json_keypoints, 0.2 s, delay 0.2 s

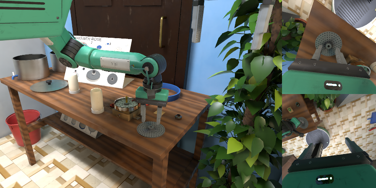R 357 -322 1118, 1 -1 -100, 0 -100 1, 110. L 429 -72 794, 0 0 -100, -49 87 1, 46. Camera -37 -487 1167, 65 65 -39, 71 -70 1
{"right": {"points": [355.7, -320.6, 1238.0, 356.6, -256.6, 1117.5, 356.7, -386.6, 1118.6]}, "left": {"points": [429.4, -72.6, 914.4, 412.8, -43.4, 794.6, 444.9, -101.0, 794.2]}}

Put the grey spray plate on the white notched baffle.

{"right": {"points": [355.8, -320.8, 1238.0, 356.7, -256.8, 1117.5, 356.9, -386.8, 1118.5]}, "left": {"points": [429.5, -72.5, 909.7, 412.9, -43.4, 789.9, 445.1, -101.0, 789.6]}}
